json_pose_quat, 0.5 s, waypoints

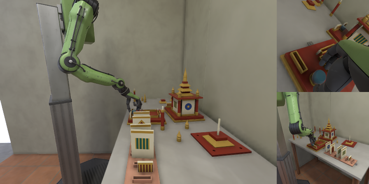R 309 -220 67, 1 -1 -100, 100 -10 2, 46, tips 14 16 125, 24 77 126, 6 77 126, -10 41 63. Base. Camera -115 -944 354, 53 83 -19, 84 -55 -3
{"arm": {"position": [0.309, -0.220, 0.067], "rotation": [0.010, 0.740, 0.672, 0.001], "gripper": 0.046, "thumb": [0.014, 0.016, 0.125], "index": [0.024, 0.077, 0.126], "middle": [0.006, 0.077, 0.126], "ring": [-0.010, 0.041, 0.063]}, "base": [0.000, 0.000, 0.000]}

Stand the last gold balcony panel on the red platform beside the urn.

{"arm": {"position": [0.283, -0.280, 0.115], "rotation": [-0.029, 0.807, 0.589, -0.029], "index": [0.023, 0.077, 0.126], "ring": [-0.010, 0.041, 0.065]}, "base": [0.000, 0.000, -0.001]}
